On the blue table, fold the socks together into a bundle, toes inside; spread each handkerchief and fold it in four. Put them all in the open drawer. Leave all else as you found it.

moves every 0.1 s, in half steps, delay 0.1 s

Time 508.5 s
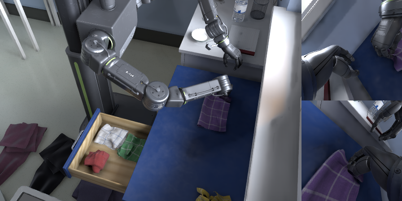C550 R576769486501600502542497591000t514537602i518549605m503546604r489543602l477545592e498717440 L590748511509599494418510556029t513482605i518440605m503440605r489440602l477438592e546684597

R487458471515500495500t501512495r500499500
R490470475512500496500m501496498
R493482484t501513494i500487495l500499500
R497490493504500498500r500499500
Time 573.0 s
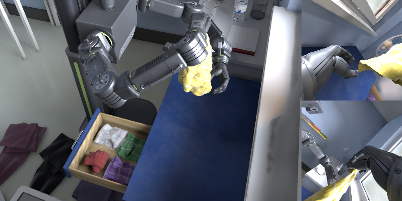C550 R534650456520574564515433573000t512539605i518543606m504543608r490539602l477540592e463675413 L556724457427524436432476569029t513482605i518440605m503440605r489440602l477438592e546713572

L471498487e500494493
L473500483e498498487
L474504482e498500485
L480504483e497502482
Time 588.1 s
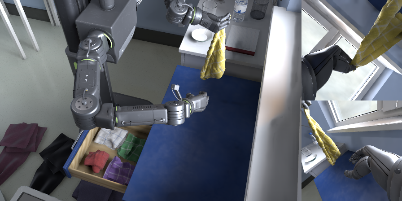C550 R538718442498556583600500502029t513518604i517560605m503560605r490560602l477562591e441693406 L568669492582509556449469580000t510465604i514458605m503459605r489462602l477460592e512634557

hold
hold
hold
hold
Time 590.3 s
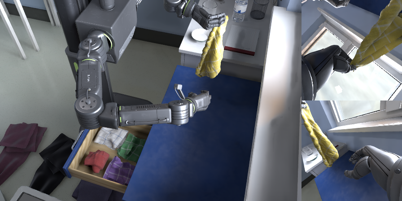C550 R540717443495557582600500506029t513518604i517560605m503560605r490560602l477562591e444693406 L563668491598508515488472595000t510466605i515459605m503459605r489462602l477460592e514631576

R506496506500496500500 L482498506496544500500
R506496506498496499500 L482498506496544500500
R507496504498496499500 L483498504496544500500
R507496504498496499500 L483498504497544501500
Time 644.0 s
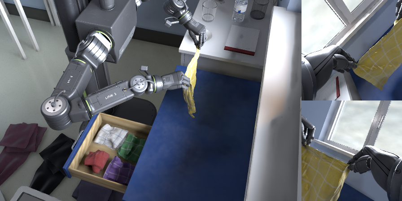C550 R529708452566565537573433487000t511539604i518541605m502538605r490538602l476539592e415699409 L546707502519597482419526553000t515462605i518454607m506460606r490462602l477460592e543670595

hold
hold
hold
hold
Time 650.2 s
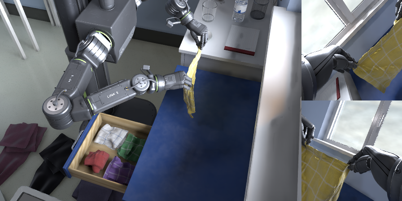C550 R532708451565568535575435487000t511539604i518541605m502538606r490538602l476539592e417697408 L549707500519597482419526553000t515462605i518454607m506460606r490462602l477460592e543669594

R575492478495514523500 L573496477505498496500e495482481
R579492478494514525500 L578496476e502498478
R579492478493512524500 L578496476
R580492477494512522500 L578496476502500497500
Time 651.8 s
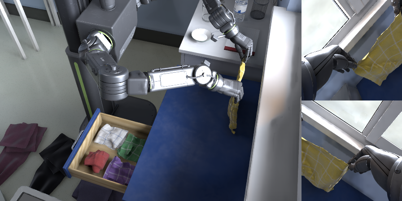C550 R574714436536592514591468475000t511540604i518542605m502538606r490538602l476539592e465669416 L592715485521597485420526554000t515462605i518454607m506460606r490462602l477460592e546675579

R441556523494502506500 L440556522500504500500
R441558523494502506500 L441558523500506500500
R441558523 L441560523500508500500
R444560522495502504500 L444560522500508500500
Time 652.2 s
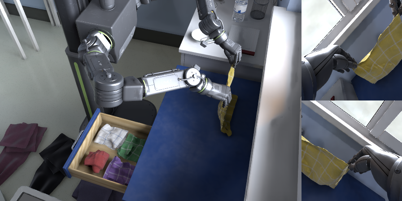C550 R565724439534594510592470475000t511540604i518542605m502538606r490538602l476539592e461674413 L582724489521596484421526556000t515462605i518454607m506460606r490462602l477460592e547678583

R444560522497500505500 L444560522500508500500
R444560522495500504500e483526490 L444562519502508501500
R445560520495500504500 L445562520502508501500
R444562522 L445562520500508500500e502530515
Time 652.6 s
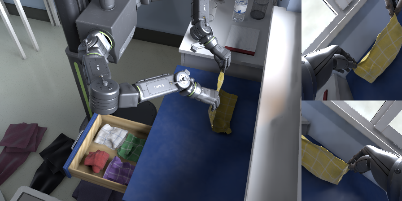C550 R556734443532595508592471475000t511540604i518542605m502538606r490538602l476539592e457679410 L574734492521596484424526559000t515462605i518454607m506460606r490462602l477460592e548684588

R444562522496500502500 L444562522499508502500e501528517
R444562522496498502500e480546487 L444560522499508502500e499532513
R444560522495498504500e479550489 L442560521500508500500
R442558521e479544492 L441558520500508500500
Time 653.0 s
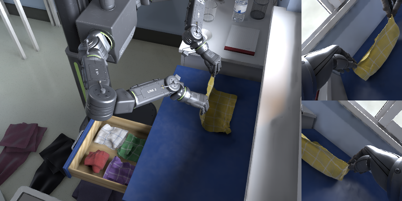C550 R547745446531595506593472476000t511540604i518542605m502538606r490538602l476539592e454685408 L565745495520596483427526563000t515462605i518454607m506460606r490462602l477460592e548689591

R441556523496500502500e483534494 L440558522500508500500
R440556522496500502500 L440558522500508500500
R439554523494500501500 L439556523498508499500
R439554523494500501500 L437554522498508499500
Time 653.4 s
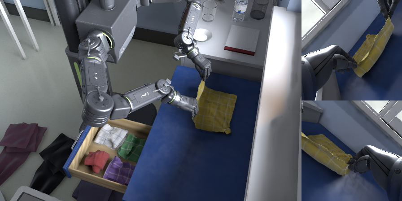C550 R538754449529596503593472477000t511540604i518542605m502539606r490538602l476539592e450691407 L555754498519596482430527566000t515462605i518454607m506460606r490462602l477460592e548695592

R436550524494500501500 L436552524
R435548526494498501500e476540497 L433548525500506500500e495540504
R432544526494498501500 L432546526500508500500e495534504
R432540526493496503500 L433540525500508500500
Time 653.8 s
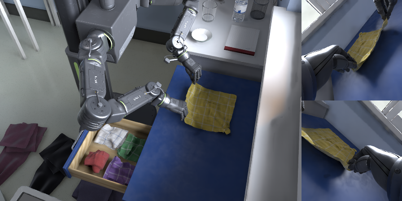C550 R527763453529596501594472478000t511540604i518542605m502539606r490538602l476539592e446697406 L545763502519596480432528568000t515462605i518454607m506460606r490462602l477460592e547703594

R440532522 L442532521500506500500
R455524517496496502500 L455524517500504500500
R472514511 L470514510
L484506507
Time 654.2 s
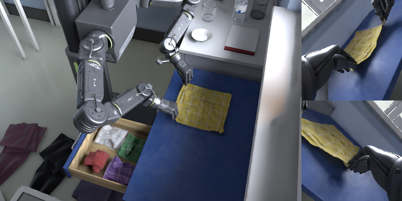C550 R518768456528596498594472481000t511540604i518542605m502539606r490538602l476539592e442701406 L536768505519596480435528570000t515462605i518454607m506460606r490462602l477460592e546708594

hold
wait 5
L501500503
hold
hold
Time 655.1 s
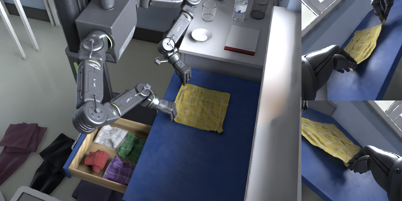C550 R517769456527596498594473481000t511540604i518542605m502539606r490538602l476539592e442702406 L535769505519596480435528571000t515462605i518454607m506460606r490462602l477460592e546710594

hold
R503488499497500501500 L504486500502500501500
R509474496498500503500 L513474498502500504500
R520458491496502507500 L521458496506498506500
R529448487497502512500 L529448495507496507500e508444498
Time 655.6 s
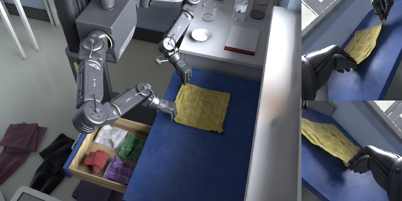C550 R518767456527596498594473481000t511540604i518542605m502539606r490538602l476539592e442701406 L535767505518596480435527571000t515462605i518454607m506460606r490462602l477460592e546708595

R537444485498502515500 L539442491511496509500e509432494
R543446484498500518500 L543444487512494512500
R548448483500500519500 L550446484513492513500
R553452483502500520500 L554450481514490516500
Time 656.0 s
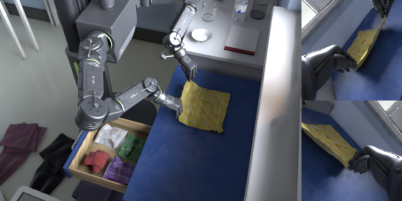C550 R523759453519598496596480481000t511540604i518542606m502539606r490538602l476539592e444696406 L541759504514598486432520571000t515462605i518454607m506460606r490462602l477460592e548699594

R558454482504500521500 L556456481516490517500
R561460481504500524500 L558462479516488517500
R564466480504500524500 L561468477516488517500e501460463
R564476480504500524500 L566476477516488517500e501466461
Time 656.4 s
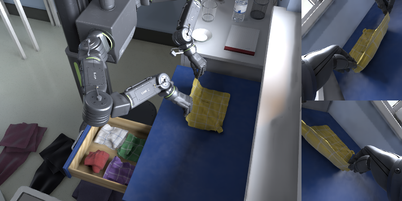C550 R532752450507600498598493481000t511540604i518542606m502539606r490538602l476539592e451690407 L550752501505600495427507568000t515462605i518454607m506460606r490462602l477460592e548690591

R566488480505500522500 L567488475515488518500e501478456
R567500478504500521500 L567500478515486518500
R567508478505500519500 L566510477513486517500
R567516478503500518500 L566516477511486516500
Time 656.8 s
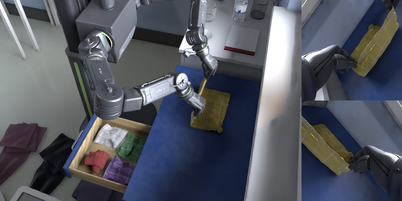C550 R543750446494600501598507481000t511540604i518542606m502539606r490538602l476539592e461685410 L561750497494600504422493562000t515462605i519453607m506460606r490462602l477460592e548686584

R565522479503502518500 L566524477511488516500
R565526479504502521500 L563528478511488516500
R561532481504500524500 L561534481511488516500
R558538482505500526500 L556538481509488515500
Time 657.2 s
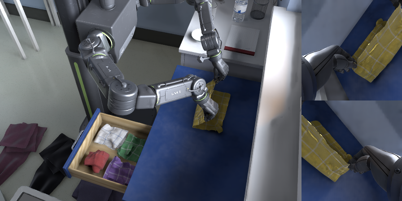C550 R554753443482598503596518480000t511540604i519542606m502539606r490538602l476539592e472686415 L572753493484598511419481555000t515462605i519453607m506460606r490462602l477460592e548689576

R555544482504500528500e581528555 L553544483510490513500
R552548485504500528500e582532562 L550550484509490515500
R548552487505500526500 L546554486511490516500e479548416
R542552488505500526500 L543554487510490518500e468546410
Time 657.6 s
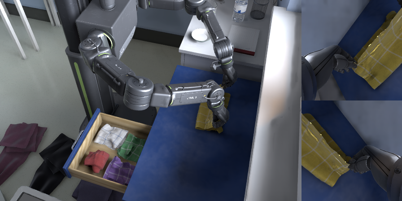C550 R563760439466594506592534481000t511540603i519542606m502539606r490538602l476539592e485690423 L581760490474595515418470549000t515462605i519453607m506460606r490462602l477460592e547696565

R531546491504500521500 L532546489509492515500e466544411
R520536494502500515500 L521536492507494511500
R508522498 L511522497
R503508499
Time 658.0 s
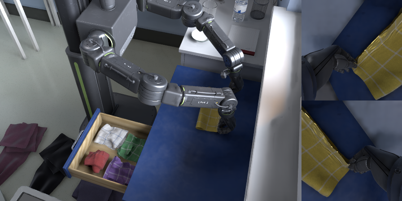C550 R568768438454588509586547483000t511540603i519542606m502539606r490538602l476539592e496697433 L587768488464591519419459543000t515462605i519453607m506460606r490462602l477460592e542703552

R499502502
hold
hold
hold
hold
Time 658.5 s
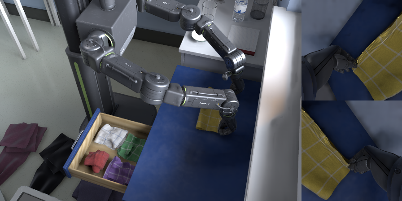C550 R569770437453588509586548483000t511540603i519542606m502539606r490538602l476539592e497699435 L587770488463591519420458542000t515462605i519453607m506460606r490462602l477460592e541704549

L495498504
hold
hold
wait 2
R499500502497500489500t504515493i498489495m502496497r500502500l500502500 L498498503495500492500t500480491i498516494m498507496r500498501l500498500
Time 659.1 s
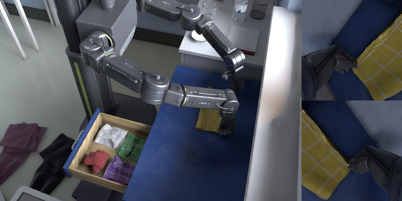C550 R569770437453588509586548483000t511540603i519542606m502539606r490538602l476539592e497698435 L587770488463591519419458542000t515462605i519453607m506460606r490462602l477460592e541704549

R500502500496500479500t502501498i499500499m501505499r499508501l498509501 L499502502491500485500t499495497i499505497m497497498r499491501l498491501
R500504500495500471500t502484501i500512500m501517500r499517501l499518501 L501502503488500478500t498513500i499490500m499485500r499483501l499482501
R502504501494500468500t501478501i501517500m500517500r499519501l500520500 L502504501487500475500t498519499i499485499m499482500r499482500l500482500
R502502501494500468500t502474502i500518499m500517501r501512499 L502504501487500475500t499522499i499486498m500484499r501487500
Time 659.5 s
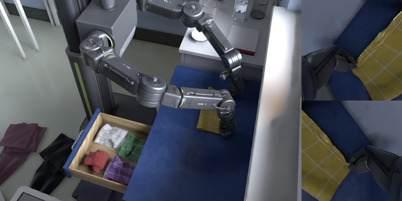C550 R570770437463593507591538482000t512536603i519548606m503547605r489549603l475551593e494697431 L588770488471594515416467544002t514466605i518450606m504453606r489450603l475448593e543703554

R503502502494500468500t500485501i499511499m501511500r501508499 L503502499487500475500t499513499i500493498m500490499r501492499l501494499
R502502501496500469500t500495500i499503500m501505500l501503500 L500502500487500475500t500505500i500499500m500495500r501496500l501496499
R501502503496500469500t500501500l501501500 L502502501487498475500m500498501
R502502501494500468500 L502502501487500475500
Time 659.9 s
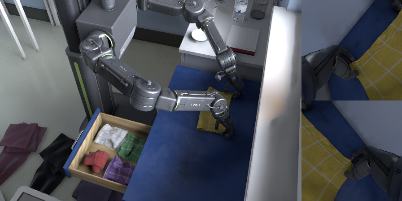C550 R571771437480598504596521481031t513517604i518561605m504561605r489560602l476562592e489696426 L589771487484598508413482545030t513482604i518439605m504440605r490440602l477439592e545701560

R501500503494500468500 L503500499487500475500t500499500
R502500501494500468500 L503500499487500475500e504496517
R502500501496500469500 L503500499486500477500
R504500500498498477500 L503500499490500482500
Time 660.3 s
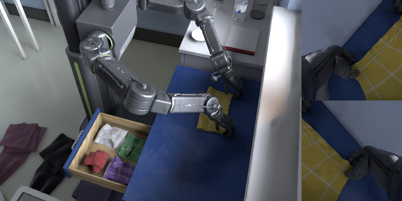C550 R572772436498600500598502480029t513518604i518560606m504561605r489560602l477562592e484696422 L590772486498600501411498546029t513482604i518440606m504440606r490439602l477438591e546701564

R507498500 L507500497
R513498498 L511500497
R514498497 L513498498
R513498498e516496512 L513498498
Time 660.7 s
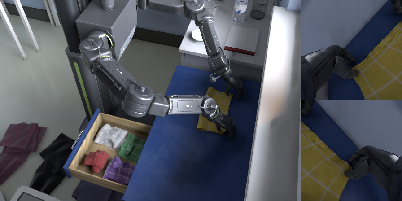C550 R574772436505600499598495481029t513518604i518560606m504561605r489560602l477562592e483697420 L592772486504600498411505546029t513482604i518440606m504440606r490439602l477438591e547701565

R511498497 L511498497
R508494498 L508494498
R508488498 L508490498
R506476499 L506478499
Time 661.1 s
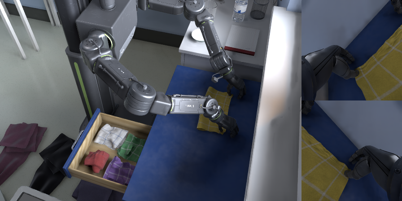C550 R576772435505600499598495481029t513518604i518560606m504561605r489560602l477562592e484697422 L594771485504600498411505546029t513482604i518440606m504440606r490439602l477438591e546701564

R503466499 L503466499
R499452502 L499450502e502468504
R495446504 L495444504
R495456504 L495456504
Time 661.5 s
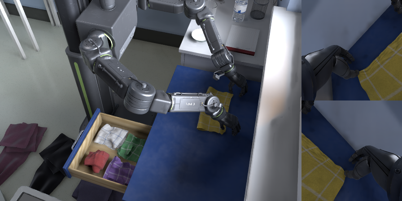C550 R577766435505600499598495481029t513518604i518560606m504561605r489560602l477562592e484695422 L595766485504600498411505546029t513482604i518440606m504440606r490439602l477438591e546699564

R495474504
hold
hold
hold
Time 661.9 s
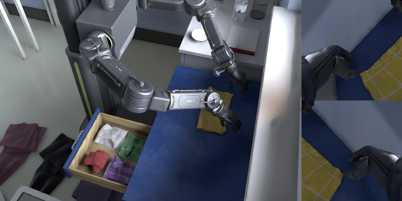C550 R576762435505600499598495481029t513518604i518560606m504561605r489560602l477562592e483692421 L594762485504600498411505546029t513482604i518440606m504440606r490439602l477438591e547695565

hold
R497494512500494500500t500501500i500499500m500499500r500499500l500499500 L498494511
R499490525500486500500 L498488522498502499500
R500486542499474502500 L499482537498504499500
R499484556499464502500 L498478546498506499500
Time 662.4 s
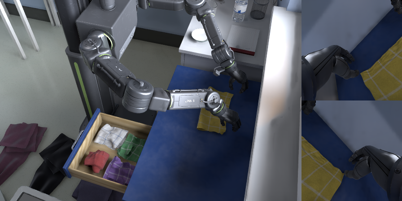C550 R576761437505600500598495484028t513519604i518560606m504560605r490560602l477561592e483692421 L594761486505600498411505546029t513482604i518440606m504440606r490439602l477438591e547695566

R499484563499460502500e514490511 L498476548499506497500
R498484564500458500500e514490511 L498474548
R500486566500456500500 L497476547499504497500
R498490564500456500500 L496478545498504499500
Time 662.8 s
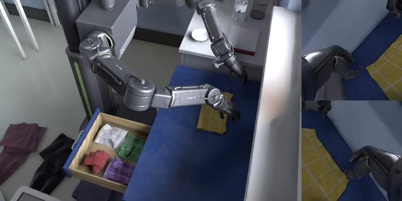C550 R577759446504600500600496504027t513519604i518559606m504560605r490559602l477561592e484690422 L595758493506600497413507549029t513482604i518440606m504440606r490439602l477438591e548692575

R498494564499456502500 L494478541498506499500
R498496564499458502500 L494480536498506499500
R499496563499458502500 L492482532
R499498563501458503500 L491484530499504497500
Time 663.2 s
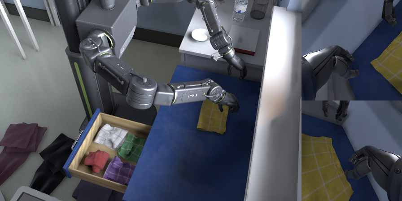C550 R577758456504600500596496529027t513519604i518559606m504560605r490559602l477561592e487691424 L594754500507600496414508551029t513482604i518440606m504440606r490439602l477438591e548689583

R500500561501456503500 L490486527499504497500
R500504561499456502500 L490488524
R501506559499456502500 L491488523498504499500
R501510559499458502500 L489488521498504499500
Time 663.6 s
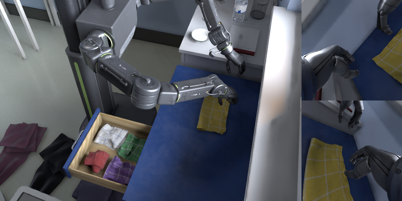C550 R577758466502600501586498551027t513519604i518559606m504560605r490559602l477561592e490695427 L593752504508600495416510553029t513482604i518440606m504440606r490439602l477438591e548688589

R501510559499458502500 L490488520498504499500
R501514559499458502500e534530540 L488490519500504500500
R499518558499456502500e533528542 L488490519500504500500e497488517
R498522560499456502500 L487490518
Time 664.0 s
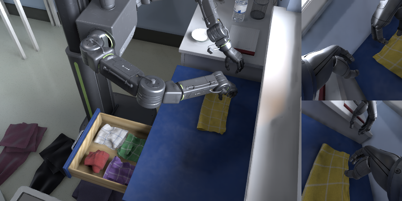C550 R577760476500600500571500570027t513519604i518559606m504560605r490559602l477561592e495700432 L592750508508599494417510554029t513482604i518440606m504440606r490439602l477438591e547687593

R496530561500458500500 L490490517
R495538558500460500500 L491490515
R495542546500468500500 L493492512
R494540532500478500500 L493494507
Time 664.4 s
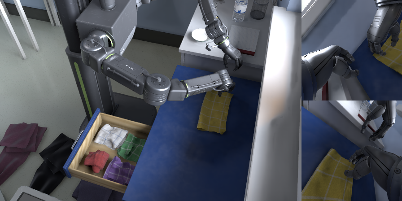C550 R577765486500600500552500586027t513519604i518559606m504560605r490559602l477561592e500705439 L590749510508599494417510556029t513482604i518440606m504440606r490439602l477438591e547685596

R494528517 L495496504
hold
hold
hold
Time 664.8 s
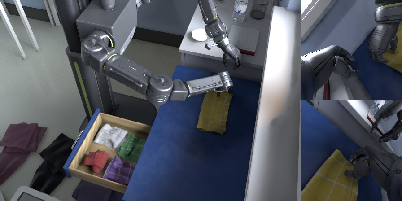C550 R577770490500600500543500590027t513519604i518559606m504560605r490559602l477561592e501709443 L590748511508599494417510556029t513482604i518440606m504440606r490439602l477438591e546685597

hold
hold
hold
L499500497
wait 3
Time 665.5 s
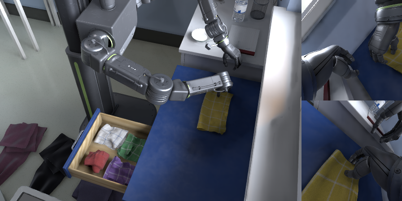C550 R577770490500600500543500590027t513519604i518559606m504560605r490559602l477561592e501709443 L590748511508599494417510556029t513482604i518440606m504440606r490439602l477438591e546685597

hold
R495504497498498499500
R494510494
hold
R497506498501500498500
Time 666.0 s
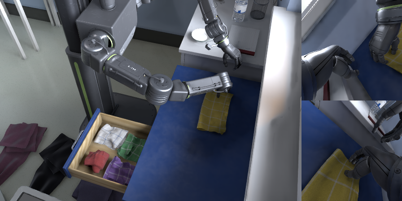C550 R576771489500600499543501590027t513519604i518559606m504560605r490559602l477561592e501709442 L590748511508599494417510556029t513482604i518440606m504440606r490439602l477438591e546685597

hold
hold
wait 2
R497500501
R497502501
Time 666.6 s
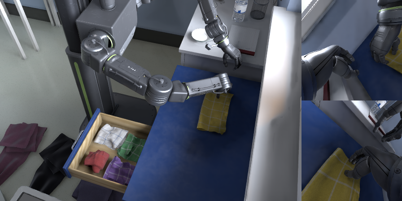C550 R576772489501600500543500590027t513519604i518559606m504560605r490559602l477561592e501710442 L590748511508599494417510556029t513482604i518440606m504440606r490439602l477438591e546685597

R497504501
R498506499
R498506499
R497506501
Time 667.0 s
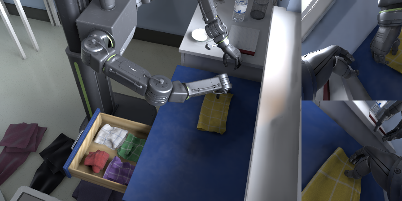C550 R576773489501600500543500590027t513519604i518559605m504560605r490559602l477561592e501711442 L590748511508599494417510556029t513482604i518440606m504440606r490439602l477438591e546685597

R497508501
Rm499500500
R497506498
Ri499501500
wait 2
Rt500504500i500496500m500495500r500495500l500495500
R496506495
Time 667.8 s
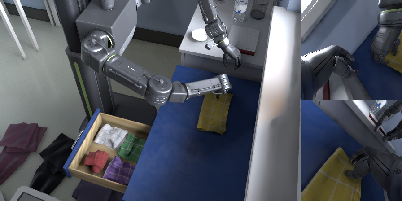C550 R576773489501600500543499590027t513520604i517559605m503559605r490559602l477561592e501711443 L590748511508599494417510556029t513482604i518440606m504440606r490439602l477438591e547685597

R496504495t500504500r500495500l500495500
R495504492t500504500i500496500m500495500r500495500l500494500
R495504492t500504500i500496500r500495500l500494500
R494504491t500504500m500496500r500495500l500494500
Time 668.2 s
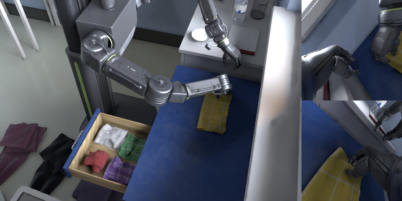C550 R576773489501600500543500590018t513523604i517555605m503554605r489554602l477555592e501711442 L590748511508599494417510556029t513482604i518440606m504440606r490439602l477438591e547685597

Rt500504500i500496500m500496500r500495500l500494500
R493506493t499504500i500496500m500496500r500495500l500494500
R494504491t500504500m500496500r500495500l500494500
R494504491t500505500i500496500m500496500r500495500l500494500
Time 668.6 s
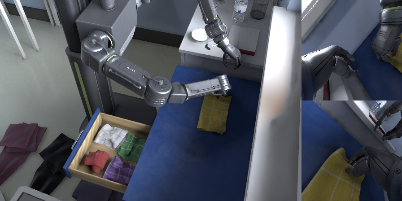C550 R576773488501600500543500590010t513527604i517550605m503549605r489547602l476547592e500711441 L590748511508599494417510556029t513482604i518440606m504440606r490439602l477438591e547685597

R495506492t500505500i500496500m500496500r500495500l501494500
Rt500505500i500496500m500496500r500495500
Rt500505500i500496500m500496500r500495500
R497504498t500506500i500495500m500495500
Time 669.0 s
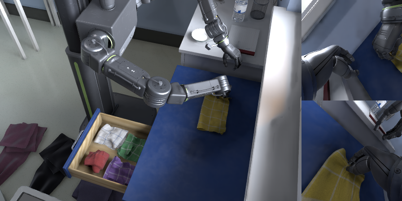C550 R575773487501600500543500590001t513531605i517547605m503544605r489542602l477541592e500711441 L590748511508599494417510556029t513482604i518440606m504440606r490439602l477438591e547685597

Ri500494499m501495500
Rt500506498i500497499m501499499
Rt501515495i500492497m501496498
Rt502523491i499488495m501494496
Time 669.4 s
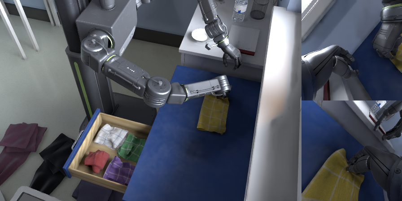C550 R575773487501600500543500590001t513531606i518546606m503542606r489538602l477540592e500711441 L590748511508599494417510556029t513482604i518440606m504440606r490439602l477438591e547685597

Rt502528488i499485494m500492496
hold
hold
R497498498
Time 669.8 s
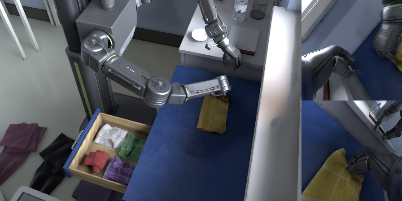C550 R575773487501600500543500590000t513532606i520545606m502543606r489539603l477540592e500711440 L590748511508599494417510556029t513482604i518440606m504440606r490439602l477438591e547685597

R496488495503500499500
R495474490506500499500
R492458483509500496500
R490450478512500496500
